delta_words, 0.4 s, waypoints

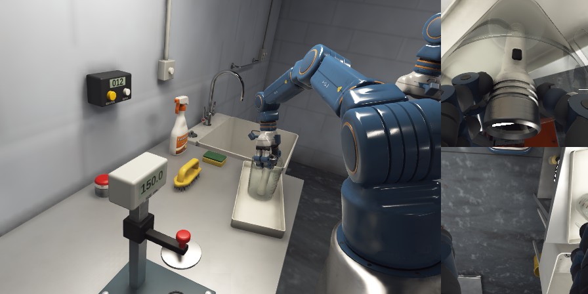R 523 164 692, 0 100 0, -93 0 38, 115, tips 0 -72 116, 15 70 117, -15 70 117. L 246 443 883, 20 94 -27, 69 6 72, 36, tips 0 31 116, 15 -29 118, -15 -28 117. Camera 592, 6 42 91, 99 -15 0

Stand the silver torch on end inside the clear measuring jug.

R right 0 L right 0 tipaway 0 open 15t500509499i500491499m500491500
